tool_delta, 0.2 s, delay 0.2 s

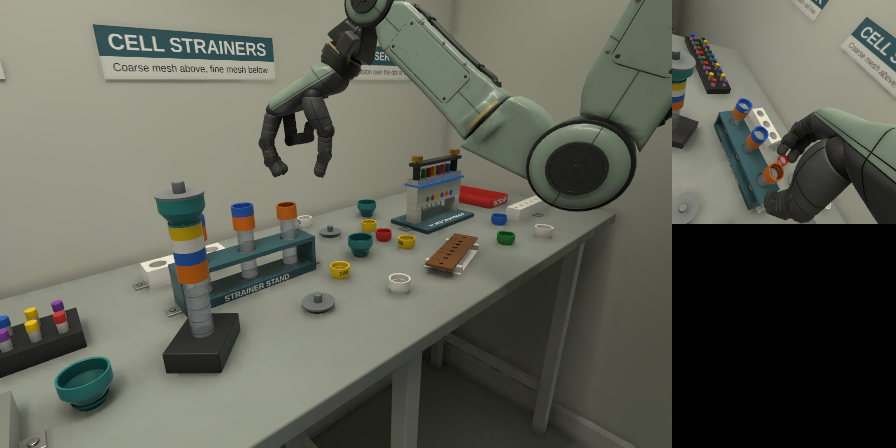R -65 111 620, -1 100 1, -95 -1 33, 54, tips 20 20 148, 31 93 150, 8 93 150, -14 49 79. Base. Camera 320, -1 33 94, 100 3 0

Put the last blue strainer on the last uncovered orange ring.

R442421500501500509501t500500500i500500500m500500500r500500501 B500500500
